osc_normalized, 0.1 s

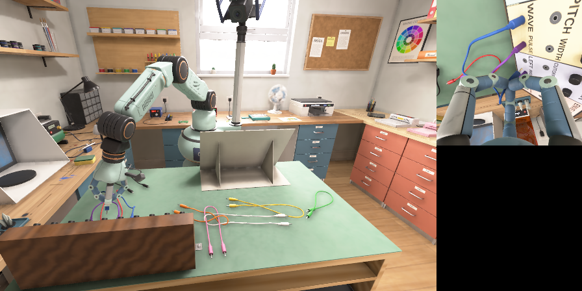R 590 -347 936, 6 -26 -96, 73 -65 22, 2, tips 0 -9 132, 6 4 129, -8 7 133. Base. Camera 1141 -69 1339, -92 12 -38, 13 99 1

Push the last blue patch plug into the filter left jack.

[0.015, -0.002, -0.050, 0.000, 0.000, 0.000, 1.00, 0.000, 0.000, 0.000, 0.000, 0.000, 0.000, 0.000, 0.000, 0.000, 0.000, 0.000, 0.000]
